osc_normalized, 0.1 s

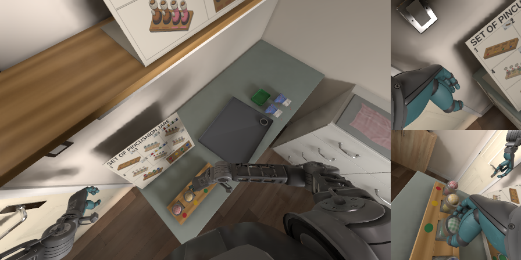R 188 -38 90, 2 0 -100, -9 100 0, 50, tips 15 14 124, 23 79 125, 6 78 125, -10 43 56. L 296 428 209, 0 2 -100, -96 -28 -1, 29, tips 15 -25 124, 24 -69 125, 6 -69 126, -10 -40 66. Base. Head -19 69. Camera 213 -19 871, 34 -12 -93, -33 -94 0

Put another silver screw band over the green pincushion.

[0.000, 0.000, 0.000, 0.000, 0.000, 0.000, -0.08, 0.000, -0.020, 0.000, -0.001, 0.014, -0.006, 0.002, 0.021, 0.000, 0.000, 0.000, 0.000, 0.000, 0.000, 0.000, 0.000, 0.000, 0.000, 0.39, 0.000, 0.000, 0.000, 0.000, 0.000, 0.000, 0.000, 0.000, 0.000, 0.000, 0.000, 0.000, 0.000, 0.000, 0.000, 0.000, 0.000]
